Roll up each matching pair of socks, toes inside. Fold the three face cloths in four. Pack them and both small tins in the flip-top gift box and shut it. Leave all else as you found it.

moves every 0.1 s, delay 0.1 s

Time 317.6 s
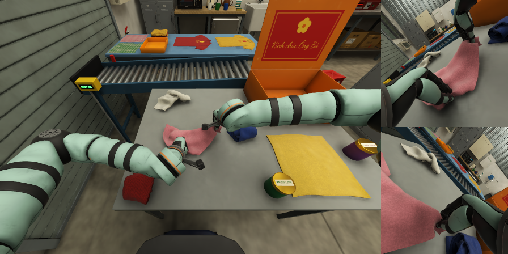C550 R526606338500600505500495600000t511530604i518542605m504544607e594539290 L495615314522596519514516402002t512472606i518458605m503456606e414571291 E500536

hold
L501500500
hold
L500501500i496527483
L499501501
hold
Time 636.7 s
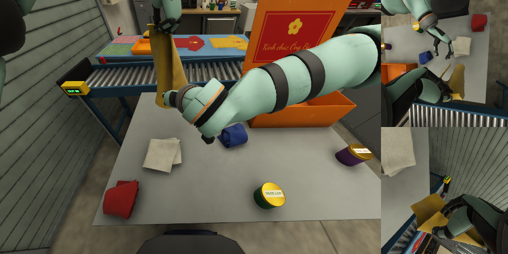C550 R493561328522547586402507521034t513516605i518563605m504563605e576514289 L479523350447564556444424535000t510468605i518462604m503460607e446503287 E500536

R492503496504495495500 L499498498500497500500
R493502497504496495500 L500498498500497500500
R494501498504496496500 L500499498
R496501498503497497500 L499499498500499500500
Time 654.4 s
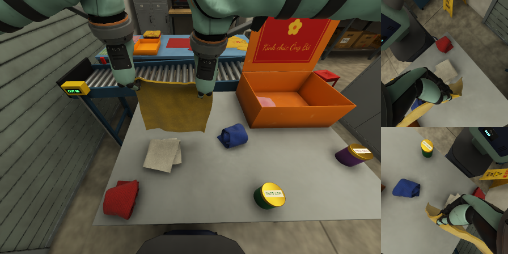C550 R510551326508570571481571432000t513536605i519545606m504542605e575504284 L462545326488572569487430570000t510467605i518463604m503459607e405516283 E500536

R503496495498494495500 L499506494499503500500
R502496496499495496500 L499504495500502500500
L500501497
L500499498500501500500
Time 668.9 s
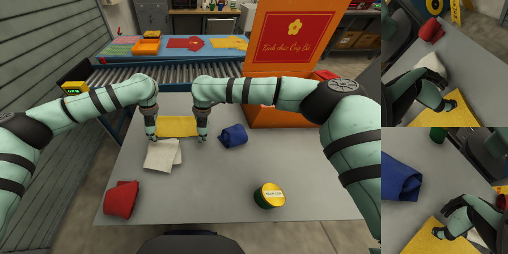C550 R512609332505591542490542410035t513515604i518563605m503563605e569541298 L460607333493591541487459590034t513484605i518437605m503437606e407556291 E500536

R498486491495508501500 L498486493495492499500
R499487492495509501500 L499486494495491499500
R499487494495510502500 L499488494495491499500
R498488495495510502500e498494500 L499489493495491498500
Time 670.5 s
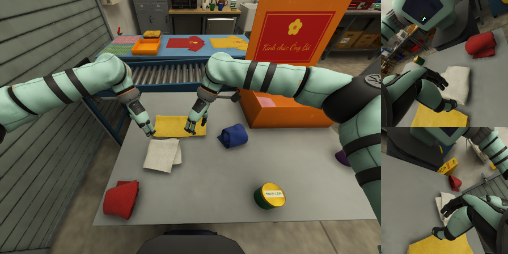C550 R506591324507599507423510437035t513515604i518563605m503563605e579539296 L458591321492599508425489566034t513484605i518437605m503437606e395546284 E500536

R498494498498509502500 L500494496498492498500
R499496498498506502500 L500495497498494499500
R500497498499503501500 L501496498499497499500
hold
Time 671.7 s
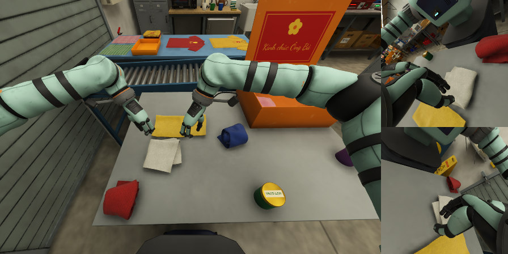C550 R503590317510599511424514436022t513523604i518556604m503559605e578537296 L458591320496600503415495552013t513473604i517448605m503446605e392546281 E500536

R494501481505487495500 L501503501499497499500t501483494i499513496m500506498
R494501482505487495500m500501500 L501503501500497500500t499501501i500500501m500501500
R493501482505487495500 L501503500500497500500t500498500i501500500m500502500
R493502482505487496500 L501503500500496499500t500504502i501498501m500500501
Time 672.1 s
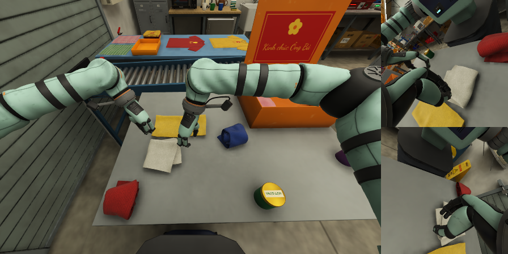C550 R500591311514597519437524426027t513520604i518559605m503559606e573535297 L458592321497600501413497549000t513464601i517455603m503451604e392548281 E500536

R493502483505487496500 L501503500500496499500t500504502i500498501m500499501
R493502484505488496500 L501503500500497499500
R493502484505489497500 L501503500500497499500
R493503485505489498500e487497501 L501503500500496499500t500501500
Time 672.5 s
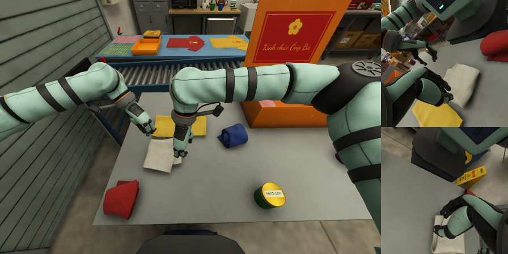C550 R496592304516594531457535417027t513520604i518559605m503560606e567533297 L459595321498600501410498544006t513470605i518451605m503451605e391549280 E500536

R492504485505488498500 L502504500500496500500
R490505485506488498500 L502504500500496499500
R489505485506487499500 L501504500500496499500
R489506485507487499500 L501505500500496499500
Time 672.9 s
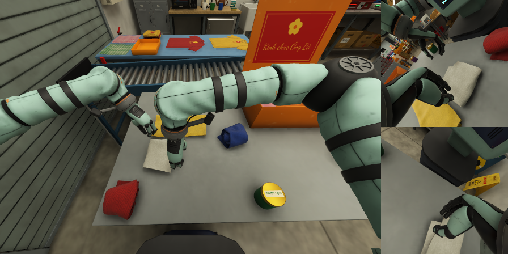C550 R493594298513591540471542414027t513520604i518559605m503560606e561532298 L459596322499600500408499539007t513471605i517451605m503450605e390550280 E500536

R490508485507487499500 L502505500500496499500
R490508486507488500500 L502505500500496499500
R490508486506488500500 L502506500499496499500
R490509488505488500500 L502506500499496499500
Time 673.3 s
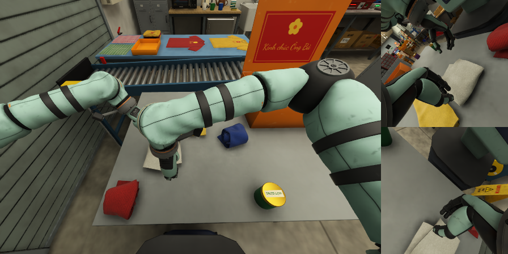C550 R487598292504585553491553415027t513520604i518559605m503560606e554533298 L459600322501600500406501533007t513471605i517451605m503450605e390552279 E500536

R491509491505489500500 L501505500500497499500
R493509493505491500500 L501505499500497499500
R494508495503493500500 L502505499500497499500
R496508497502494500500 L502505500500497499500e500501500
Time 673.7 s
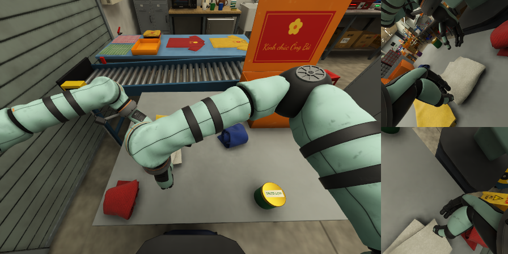C550 R482603288496581559505559420027t513520604i518559605m503560606e548536298 L460603323503600499404503528007t513471605i517451605m503450605e389554278 E500536

R497509499502494500500 L502505500500497499500e500501500
R497510500501494500500 L502505499500497500500
R497511500501495500500 L501506499500497500500
R498510500501496501500 L501506499500497499500
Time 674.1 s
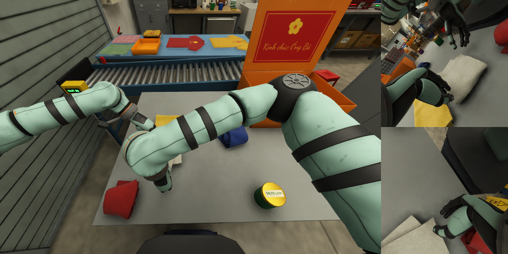C550 R480607288491579560513561422027t513520604i518559605m503560606e545540298 L460606323504600499403504523007t513471605i517451605m503450605e389555278 E500536

R499509500500497501500 L501505499
R499507500500497500500 L501503499500498500500
R499505500500498500500 L501502499
L501500499
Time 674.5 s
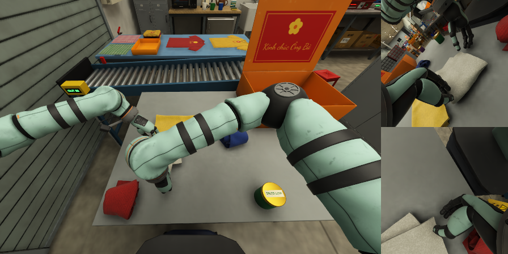C550 R479611289487579560516561423027t513520604i518559605m503560606e545544298 L460609323505600499402505520007t513471605i517451605m503450605e388556277 E500536

R501500499
hold
hold
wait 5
R501499502 L501500499
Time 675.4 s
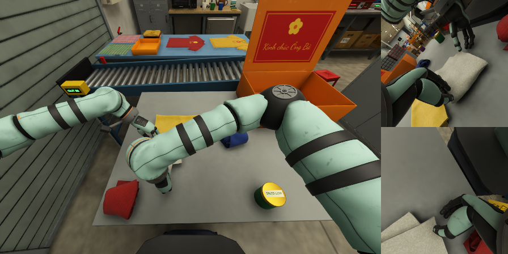C550 R479613289487579560517561423027t513520604i518559605m503560606e545545298 L460609323505600499402505519007t513471605i517451605m503450605e388557277 E500536

R500500504 L501502498
R499500505 L501503498
R498500506 L501502498
R498499507 L501501498
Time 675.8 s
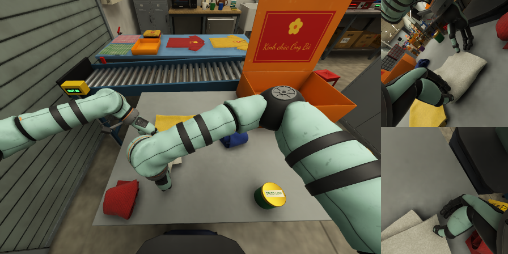C550 R478613291487579560517561423027t513520604i518559605m503560606e545545298 L460611323505600499402505519007t513471605i517451605m503450605e388557277 E500536

R498499507 L501501498
R499499508 L501501499
R499498508 L501500499
R499498507 L501500499
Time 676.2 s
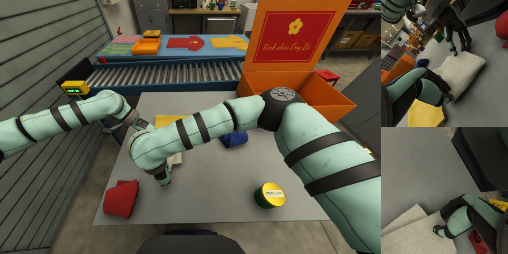C550 R477613295487579560517561423027t513520604i518559605m503560605e545546298 L461612323505600499402505519007t513471605i517451605m503451605e388558277 E500536

R499499504501499500500
R500499502
Lm500499500
L501499499
hold
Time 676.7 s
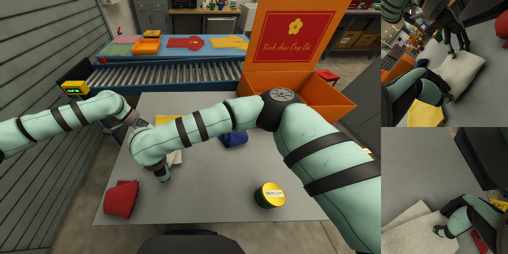C550 R476613297486579560518562423027t513520604i518559605m503560605e544546298 L461612323505600499402505519007t513471605i517451605m503451605e388558277 E500536

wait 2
Rt500504500i500495500m500495500
hold
Rt500504500i500495500m500494500 Li501499500
Rt500504500i500494500m500494500 Lm500498501
Ri500495500m500494500
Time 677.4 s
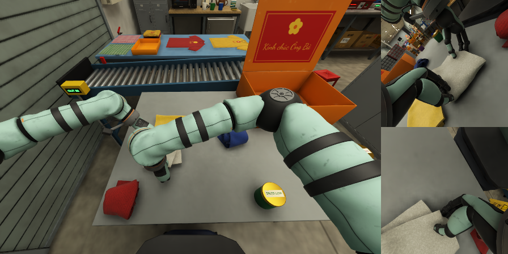C550 R476613297486579560518562423020t513523604i518555605m503555605e544546298 L461612323505600499402505519007t513471605i517451605m503451605e388558277 E500536

Rt500503501i500494500m500494500
Rt500504501i500494500m500494500
Rt500505500i500494500m500494500
Rt500507499i500493499m500494499 Li499500500
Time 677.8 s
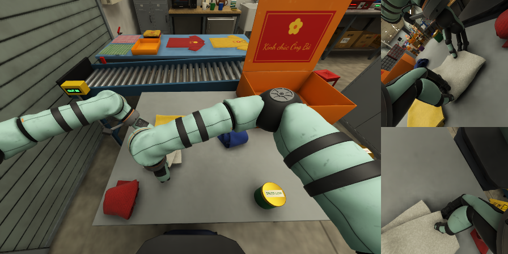C550 R476613297486579560518562423009t513526605i518548606m503547606e544546298 L461612323505600499402505519008t513471605i518450605m504450605e388558277 E500536

Rt500508499i500493498m500494499
Ri500493498m500494499
Rt500504499i499497499m500499500
Rt502520493i498487495m501494497
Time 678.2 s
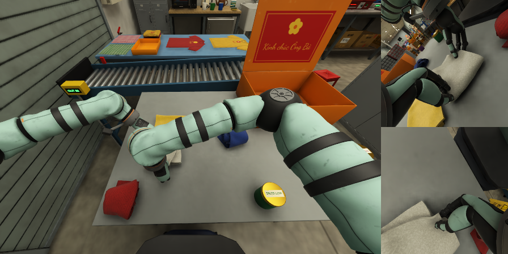C550 R476613297486579560518562423002t513529606i519544606m503541606e544546298 L461612323505600499402505519008t513471605i517450605m504450605e388558277 E500536

Rt504534483i497477489m501489494
Rt506542474i496471483m501486491
Li501501500
Rt506542474m500486491
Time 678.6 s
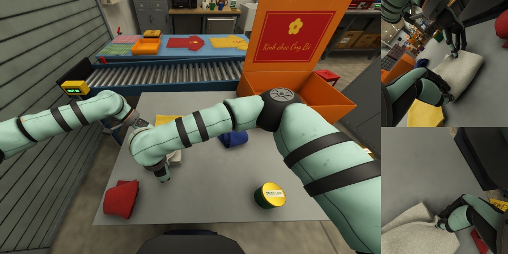C550 R476613297486579560518562423000t512530605i518542606m504540605e544546298 L461612323505600499402505519008t513471605i517450605m504450605e388558277 E500536

hold
R501498500t507542474i496472483m501486491
Li499500500m500499501
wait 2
R500498500
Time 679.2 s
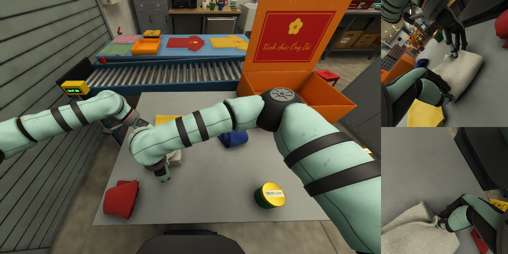C550 R476613297486579560518562423000t512530605i518542605m503540605e544546298 L461612323505600499402505519007t513471605i517451605m504450606e388558277 E500536

hold
Lm499499500
hold
Li501499500
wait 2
R501498499t506539477i496475485m501488492 Lm501499501
Rt503523490i498490495m501498497 Li499500500
R501497498t501503498i499507501m500510500
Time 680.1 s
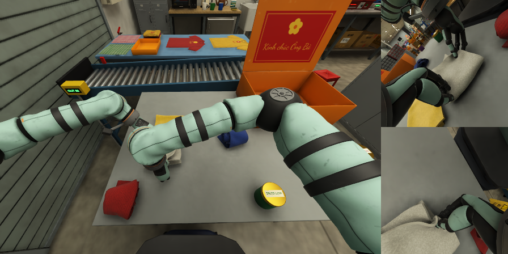C550 R476613297486579560518562423000t512530605i518542606m503540605e544546298 L461612323505600499402505519008t513471605i518450605m503450605e388558277 E500536

R501497497t501495499i500511500m500513500 Lm500499500
Rt501493499i501510498m499512500
R502497498t501492500i501508498
Rt500497500i500502499m500502500 Li501500500
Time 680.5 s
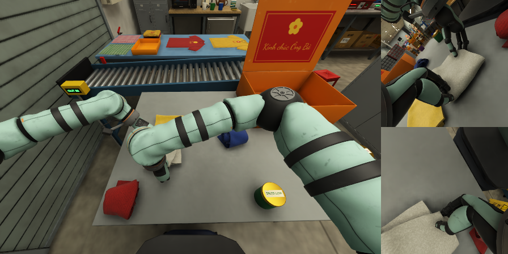C550 R476613297486579560518562423009t513529604i517551606m504550605e544546298 L461612323505600499402505519008t513471605i517450605m504451605e388558277 E500536

Ri500499501
R501498499
hold
hold
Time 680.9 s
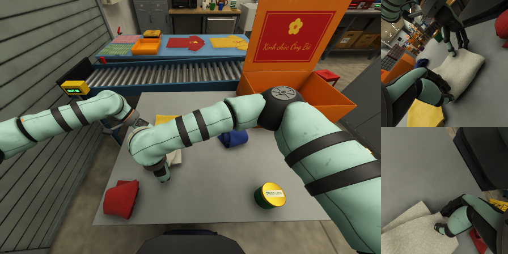C550 R476612296486579560518562423018t513524604i518554605m503554605e544545298 L461612323505600499402505519008t513471605i518450605m504450605e388558277 E500536

hold
R501497499t500504501i500494500m500496501
R501496499
R501496499t500504500i500494500m500495500 Li499500500
R501496499t500506500i500494500m500494500
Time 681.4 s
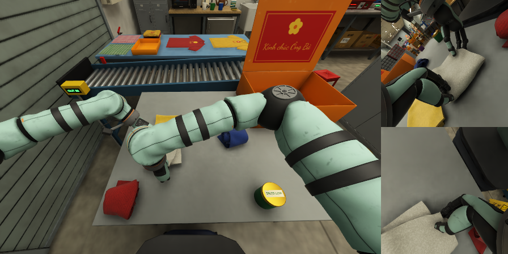C550 R477611296486579560518562423011t513527605i518550606m504552606e545545298 L461612323505600499402505519007t513471605i518450605m504450605e388558277 E500536

Ri500494500m500494500
R501498499t500505500i500493499m500494500
Rt500507499i500492497m500493499
Rt500509499m500493499 Li501500500
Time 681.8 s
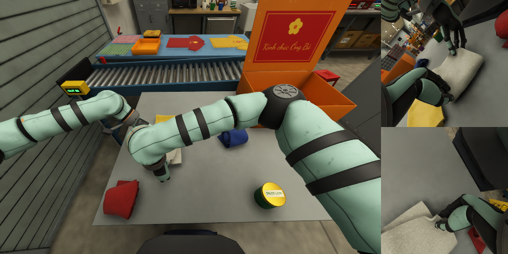C550 R477611296486579560518562423004t513529606i518545606m504545606e545544298 L461612323505600499402505519008t513471605i517450605m503450605e388558277 E500536

Rt501511496i499492497m500497498
Rt503527488i497482492m501492495
Rt506540477i496474485m501487491
Rt507543473i495472483m501485491
Lm500498501
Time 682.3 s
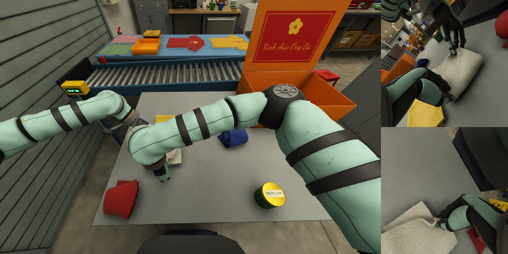C550 R477611296486579560518562423000t512531605i518542605m504542606e545544298 L461612323505600499402505519007t513471605i518450605m503450605e388558277 E500536

hold
R501498499
R503497500500499500500 Lm500499501
R504497500500497501500
R505497501501496501500
R506496502501495500500
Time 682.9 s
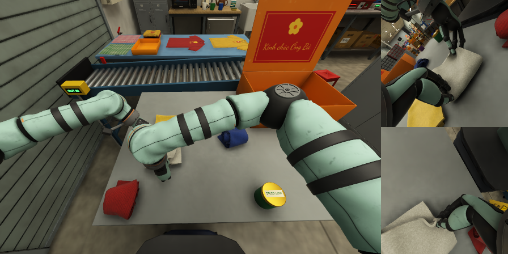C550 R477610296485579560519562424000t511532605i518541605m503542606e546544298 L461612323505600499402505519008t513471605i518450605m504450606e388558277 E500536

R507496502501495500500
R507497502501495500500 Lm500499500
R506498503501495500500
R506498504501495500500
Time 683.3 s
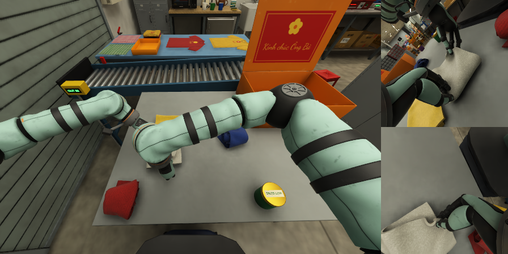C550 R480609298480578560525563426000t512532605i518541605m503542606e549544299 L461612323505600499402505519007t513471605i518450605m504450606e388558277 E500536

R507499504501495500500
R507499505501495500500
R506499505501496501500
R505499503501497501500
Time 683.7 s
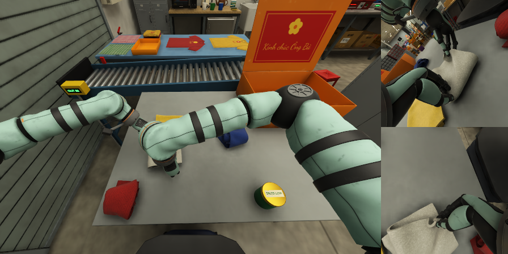C550 R482609300475577559530564429000t512532605i518541605m503542606e553545299 L460612323505600499402505519007t513471605i518450605m504450605e388558277 E500536

R503499501500498500500
hold
hold
R501498499t507541474
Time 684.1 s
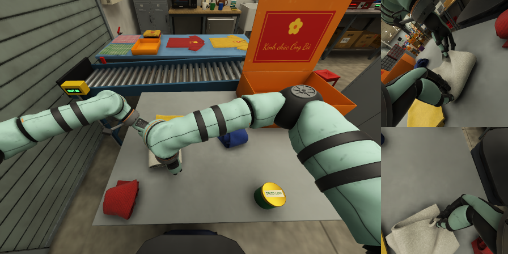C550 R483610301473577558532564430000t512532605i518541605m503542606e554546299 L460612323505600499402505519007t513471605i518450605m504450605e388558277 E500536

R502498499499500500500t505531483i497483490m501492494
Rt502508495i499503499m500506498
R501498500498500499500t501490499i500512500m500516500 Lm499498500
R501498500498500499500t501487500i499517500m500515500
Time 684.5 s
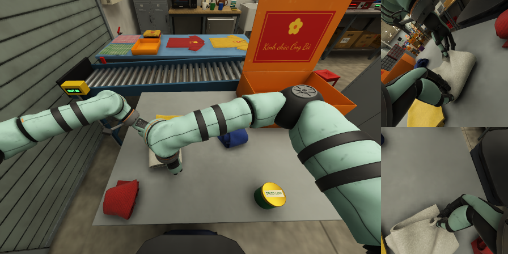C550 R483609301473578557532563429000t511532604i518544605m503546604e554546299 L460612323505600499402505519008t513471605i518450605m504450605e388558277 E500536

R501498499498500499500t502485501i499516500m500513501
R502498500498500499500t501493500i499508500m500504500 Lm500499501
Rt500498500i500502500 Li499500500
R502499500499500499500t500501500i500499500
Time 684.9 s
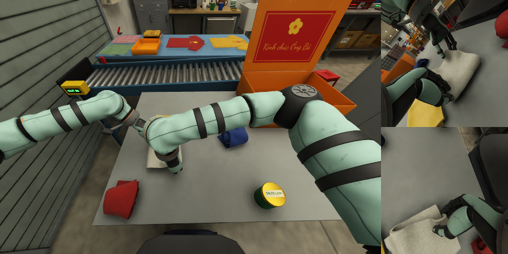C550 R483609301475580554534560427029t513519604i517560605m503560605e554545299 L460612323505600499402505519008t513471605i518450605m503450605e388558277 E500536

Rm500499500
R501498499499500500500i500499500
hold
Lm501500501
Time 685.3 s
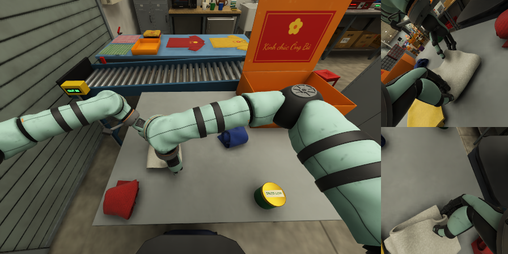C550 R484609301475581553534559426027t513520604i517559605m503559605e554545299 L460612323505600499402505519008t513471605i517450605m503450605e388558277 E500536

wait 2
R502499497 Li501500500m500499500
R504499494499501499500
R506498493498501499500
R506498492498501499500
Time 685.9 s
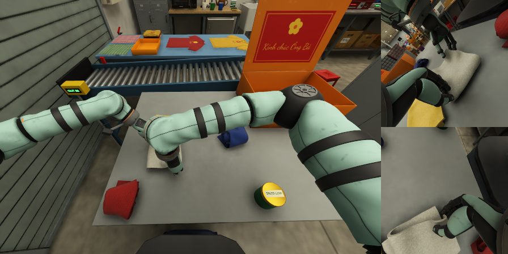C550 R484609300476582553534558426026t513520604i517559605m503559605e554545299 L460612323505600499402505519007t513471605i518451605m504451605e388558277 E500536

R506499492498502499500
R506499492498502499500 Lm500498500
R506498493498503499500
R505497494498504499500
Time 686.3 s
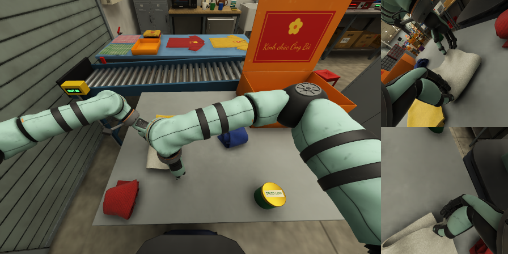C550 R487609297478583551533555423026t513520604i517559605m503559605e556544299 L460612323505600499402505519007t513471605i518451605m504451605e388558277 E500536

R505496494498504499500 Lm499499501
R505495493498504499500
R505494494498505500500
R505494494498505500500
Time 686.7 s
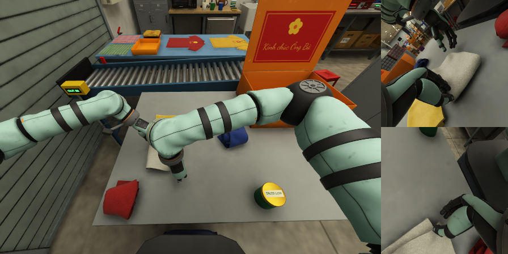C550 R489608295483585549529552420026t513520604i517559605m503559605e556543299 L460612323505600499402505519008t513471605i518451605m503450605e388558277 E500536

R504495495498504500500 Li499500500
R503496497499503500500
hold
Lm501499501
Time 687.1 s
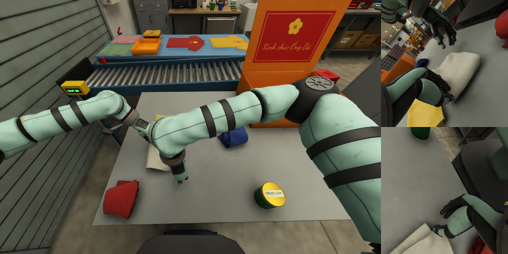C550 R490607293486586548524550417026t513520604i517559605m503559605e558541299 L460612323505600499402505519008t513471605i518450605m503450605e388558277 E500536

R501499499
hold
R501498499499501500500t500497500i500503500m500503500 Lt500503500i500498500m500496500
R502495501498504500500t500491500i500509500m500509500 L501497499t500508500i500492500m500490500
R503491503497508500500t500486500i500514500m500514500 L501496498500499499500t500514500i500487500m500482499
